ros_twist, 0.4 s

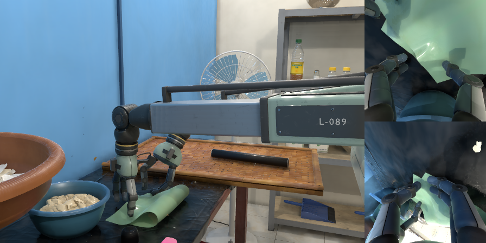R 705 -89 23, 31 49 -81, -80 -33 -50, 14, tips 0 -17 145, 12 12 145, -12 16 147. L 722 30 20, 7 -3 -100, -74 67 -8, 70, tips 0 44 146, 12 -44 146, -12 -44 147. Camera 256 807 415, 35 -92 -18, -93 -36 0

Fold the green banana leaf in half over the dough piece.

right_twist: {linear: {x: -0.001, y: 0.001, z: 0.000}, angular: {x: 0.00, y: 0.00, z: 0.00}}
right_gripper: {position: 0.025}
right_thumb: {thumb_x: 0.000, thumb_y: 0.000, thumb_z: 0.000}
right_index: {index_x: 0.000, index_y: 0.007, index_z: 0.002}
right_middle: {middle_x: 0.000, middle_y: 0.000, middle_z: 0.000}
left_twist: {linear: {x: -0.010, y: -0.012, z: -0.006}, angular: {x: 0.12, y: 0.03, z: -0.31}}
left_gripper: {position: 0.070}
left_thumb: {thumb_x: 0.000, thumb_y: 0.000, thumb_z: 0.002}
left_index: {index_x: 0.000, index_y: 0.000, index_z: 0.000}
left_middle: {middle_x: 0.000, middle_y: 0.000, middle_z: 0.000}
